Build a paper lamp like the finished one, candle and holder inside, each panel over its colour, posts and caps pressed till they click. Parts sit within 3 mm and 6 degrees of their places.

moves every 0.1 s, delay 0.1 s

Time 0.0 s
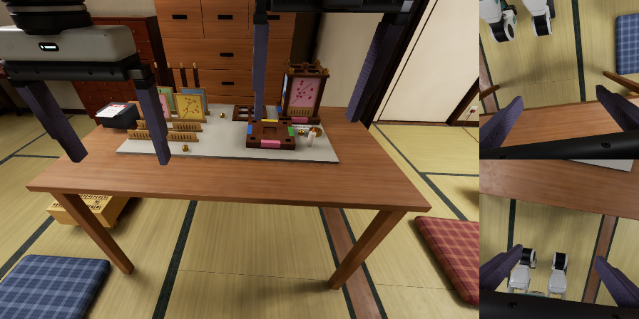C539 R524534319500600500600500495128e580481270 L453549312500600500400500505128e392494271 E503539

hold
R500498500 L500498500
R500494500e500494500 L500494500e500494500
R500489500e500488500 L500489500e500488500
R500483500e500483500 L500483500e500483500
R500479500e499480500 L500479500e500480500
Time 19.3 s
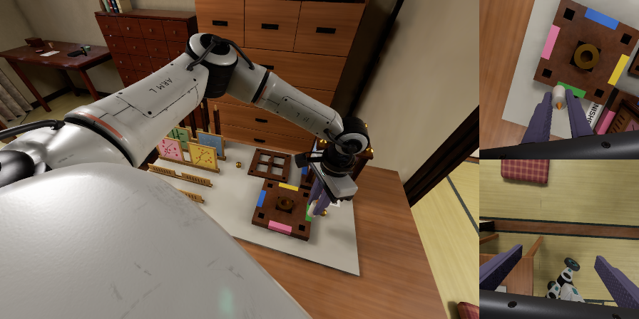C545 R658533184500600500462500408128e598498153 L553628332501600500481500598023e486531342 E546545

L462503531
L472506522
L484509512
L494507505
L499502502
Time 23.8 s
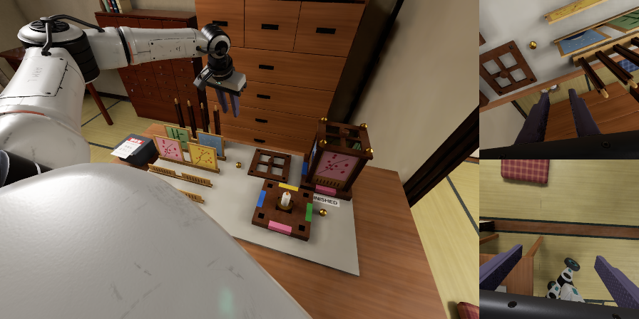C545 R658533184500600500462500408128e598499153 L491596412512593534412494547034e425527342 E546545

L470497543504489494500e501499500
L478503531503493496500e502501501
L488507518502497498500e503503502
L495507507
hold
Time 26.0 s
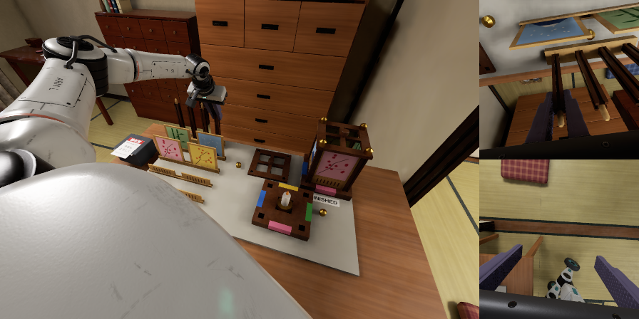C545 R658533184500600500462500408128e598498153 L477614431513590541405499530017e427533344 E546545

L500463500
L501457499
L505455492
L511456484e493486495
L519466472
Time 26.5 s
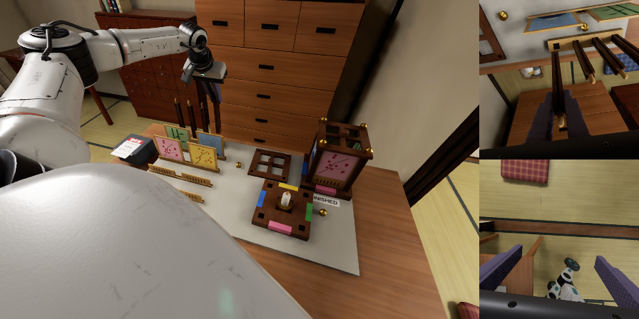C545 R658533184500600500462500408128e598498153 L478592429513590542405500531017e424529342 E546545

L526478462
L529489458
L531496456499501499500
L531500455
L530501455
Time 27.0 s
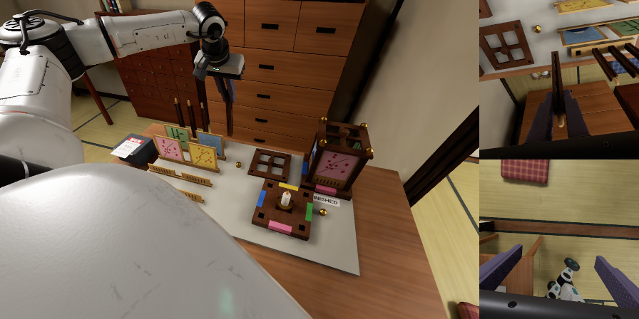C545 R658532184500600500462500408128e598498153 L493583407513590542405500531017e420525340 E546545

L531501455
L531502455e515489505
L531502456
L530501456
L530501455499501500500
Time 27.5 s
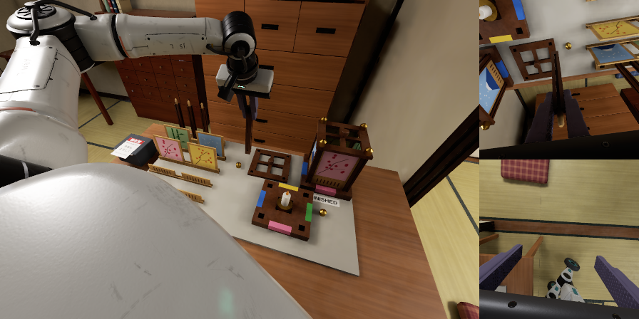C545 R658533184500600500462500408128e598498153 L510584383513590542405500531017e426522342 E546545

L531501455
L531501456e533485505
L531500456e537482503
L530500455
L530501455
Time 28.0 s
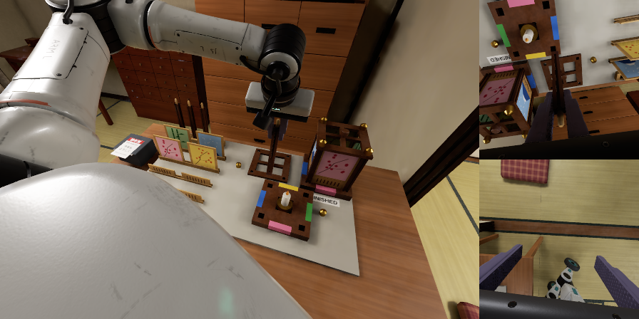C545 R658533184500600500462500408128e598499153 L527584358513590541405500532017e442514345 E546545

L530503456
L530505456500501500500
L529512457e549492491
L528520460
L523531468
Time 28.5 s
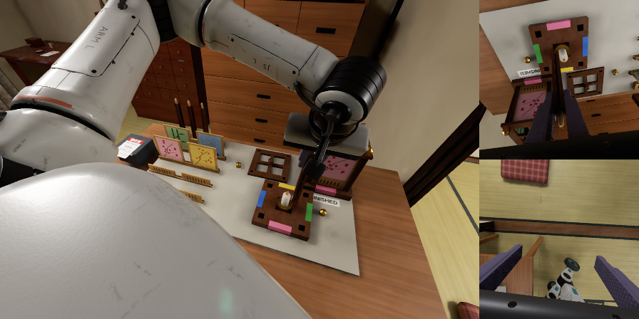C545 R658533184500600500462500408128e598498153 L543588334513590542405499532017e468509343 E546545

L516539476
L509536487
L503526495
L500513499
hold
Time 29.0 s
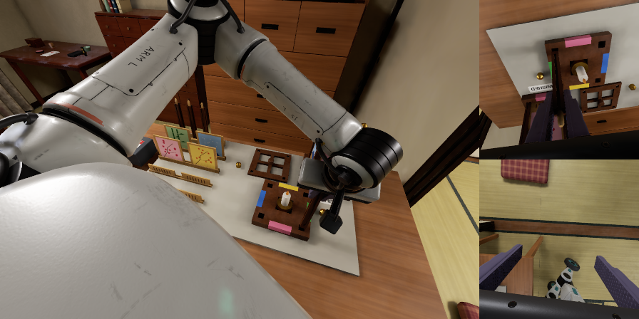C545 R658533184500600500462500408128e598498153 L549605325513590541405499532017e485516340 E546545

hold
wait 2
L500502501
L500505501
L500507500
L500508500
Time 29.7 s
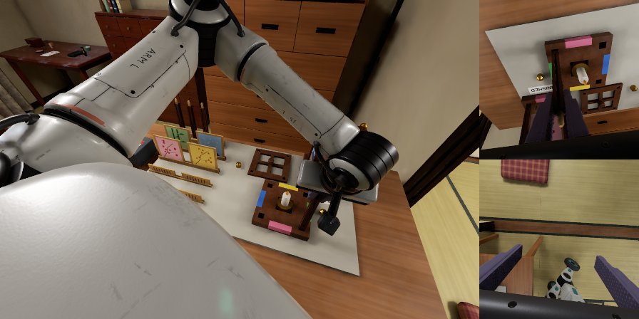C545 R658533184500600500462500408128e598498153 L549606325514590541405500532017e485517340 E546545

L499511500500501500500
L499514499
L500512500
L500509501
L500510502500500499500
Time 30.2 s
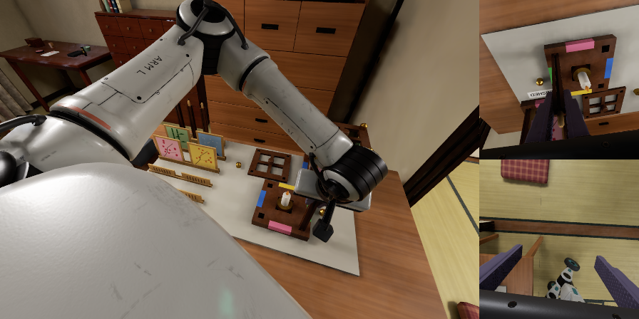C545 R658533184500600500462500408128e598498153 L549612325514590541406499533017e486520340 E546545

L500513502
hold
L500513502
hold
hold
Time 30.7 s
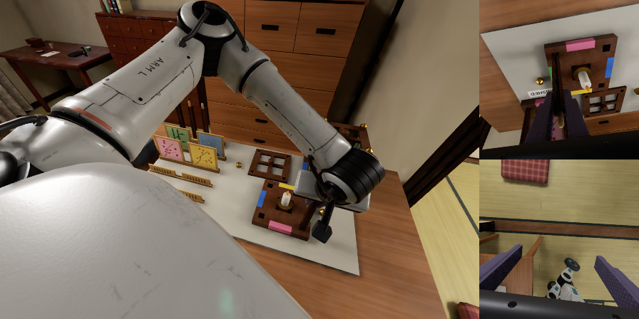C545 R658533184500600500462500408128e599499153 L549612326515589543406500533017e487521341 E546545

L500505500
L499499499
L499497499
hold
L500497499
hold
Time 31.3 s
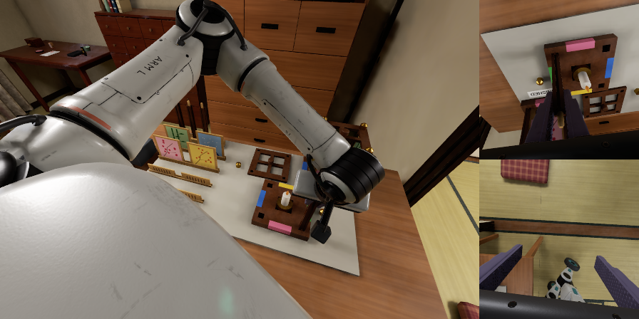C545 R658532184500600500462500408128e598498153 L549612325515589542406500533017e486520340 E546545

L500497499499500501515
hold
hold
hold
hold
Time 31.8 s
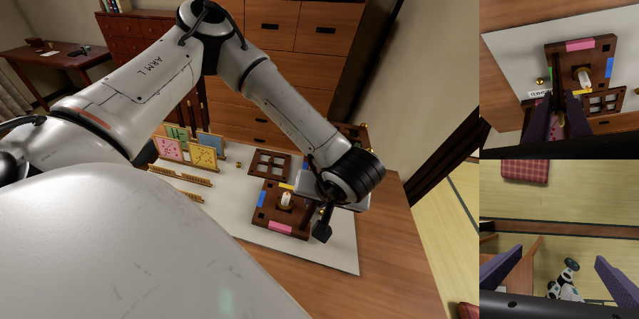C545 R658533184500600500462500408128e598498153 L549611325515590542406500533032e486520340 E546545

hold
L500502500500500500500
hold
L499501499
hold
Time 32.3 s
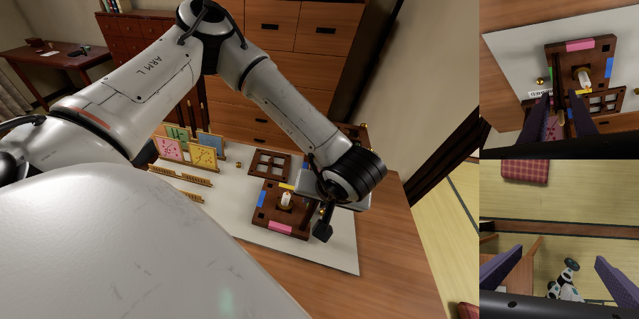C545 R658533184500600500462500408128e598498153 L549611325515590542406500533032e486520340 E546545

hold
L500487500
L500472500e493481498
L500459501
L498452503
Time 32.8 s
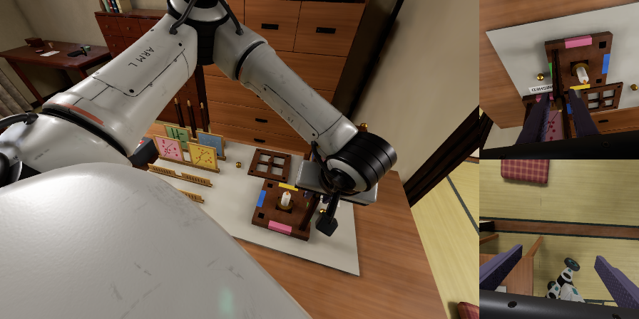C545 R658533184500600500462500408128e598498153 L549603325515590542406500533032e485516340 E546545

L489458514
L479469526
L472485536501499500500
L469497541
L468502542502500500500e451509508
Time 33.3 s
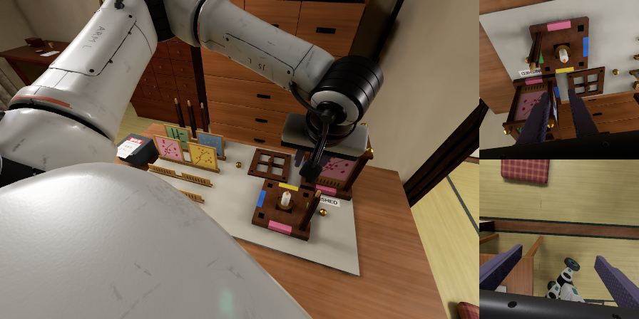C545 R658532184500600500462500408128e598498153 L539586337515589542406500533032e467509343 E546545

L468503542502500500500e452510504
L468503542502499500500e453514502
L467503542502499500500e454516499
L467503542e456516496
L468503542502500499500e459517493
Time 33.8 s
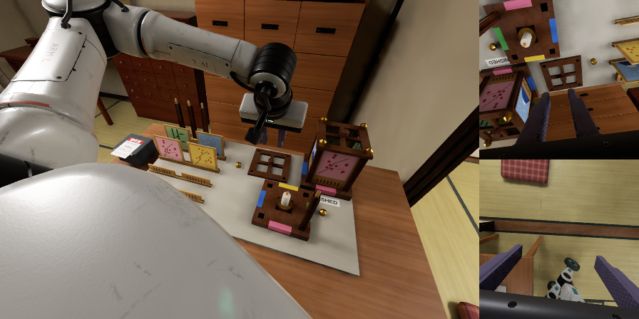C545 R658533184500600500462500408128e598498153 L521588361515588544406500533032e440516345 E546545

L468503542e462518491
L468502542502499500500e467517490
L467503542502499500500e470516489
L467503542
L468503542502500500500
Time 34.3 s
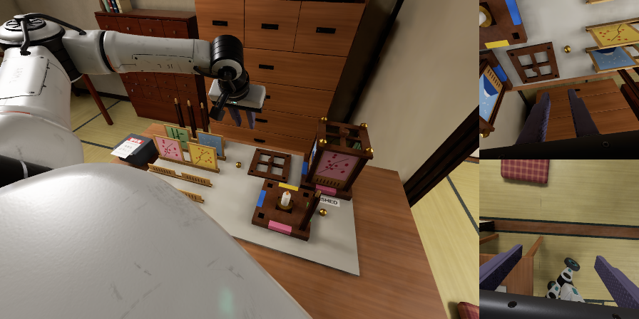C545 R658533184500600500462500408128e598498153 L503590384516587547405500532032e420526340 E546545

L468503542
L468502542502499500500
L468502542502499499500
L467503542
L467503542502500500500
